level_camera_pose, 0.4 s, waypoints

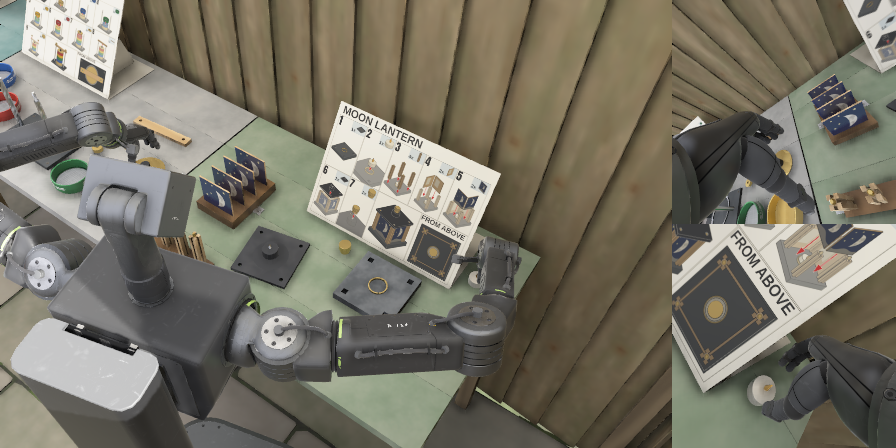R 345 1170 858, 1 100 0, 25 0 97, 50, tips 13 8 105, 20 70 106, 5 71 105, -9 34 56, -18 33 50. L -427 984 1024, 0 100 0, -35 0 -94, 81, tips 13 10 103, 18 -89 104, 3 -90 105, -11 -90 102, -24 -88 86. Base. Camera 2020, 1 76 65, 100 -1 0
R586792465501600500525500597050t500500500i500500500m500500500r500500500l500500500 L393746506500600500465500406081t500500500i500500500m500500500r500500500l500500500 B500500500

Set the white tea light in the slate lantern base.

R585801464500600500525500597049r500499500l501500500
